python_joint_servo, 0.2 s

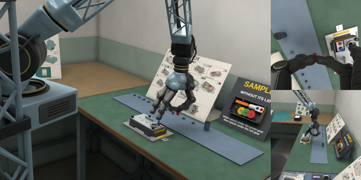R joints 50 45 36 110 -43 38 -131, 641 -240 92, 1 -1 -100, -80 60 -2, 0, tips 0 -12 157, 30 97 176, 0 8 159, -30 101 174. Torso joints 540. Camera -465 -759 579, 79 53 -32, 57 -82 5
arm.servo_j([0.870, 0.787, 0.627, 1.916, -0.747, 0.667, -2.279])
arm.gripper.move(0.000)
arm.move_thumb(0.000, -0.012, 0.157)
arm.move_index(0.030, 0.097, 0.176)
arm.move_middle(0.000, 0.008, 0.159)
arm.move_ring(-0.030, 0.101, 0.174)
torso.move(0.540)

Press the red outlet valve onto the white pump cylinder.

arm.servo_j([0.898, 0.740, 0.625, 2.039, -0.772, 0.603, -2.282])
arm.move_thumb(0.000, -0.002, 0.152)
arm.move_index(0.030, 0.095, 0.176)
arm.move_middle(0.000, -0.008, 0.149)
arm.move_ring(-0.030, 0.100, 0.174)
